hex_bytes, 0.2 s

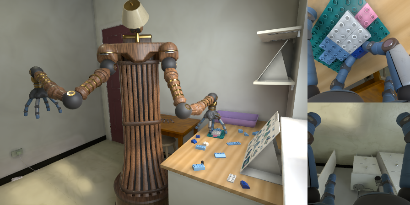R -801 280 1189, 0 100 0, 26 0 -96, 195, tips 0 -110 179, 109 0 179, 0 109 179, -109 0 179. L 472 536 1388, 0 100 -1, -51 -1 -86, 29, tips 0 25 179, 116 0 177, 0 -24 179, -129 0 171. Base. Camera 566, -1 20 98, 100 4 0

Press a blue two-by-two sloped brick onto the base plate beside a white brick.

8008008008008008000008008008008008008008008008008008008007F77FA7ED800800800D608008187FA8008008008007E07F7800800800800800800
